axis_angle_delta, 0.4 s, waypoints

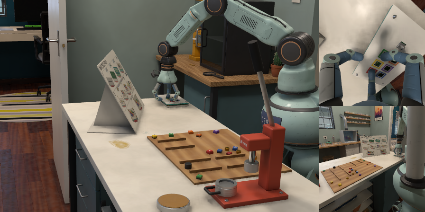R 338 -482 18, 0 1 -100, -100 0 0, 44, tips 0 -29 133, 26 15 132, -26 15 133. Base. Camera 1094 1587 590, -32 -91 -26, -95 32 2

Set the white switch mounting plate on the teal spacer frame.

position: 0.0 0.0 0.0; rotation: -0.33 0.94 -0.02 0.1; gripper: 5.1; thumb: 0.0 -0.4 0.1; index: 0.3 0.2 0.3; middle: -0.3 0.2 0.3
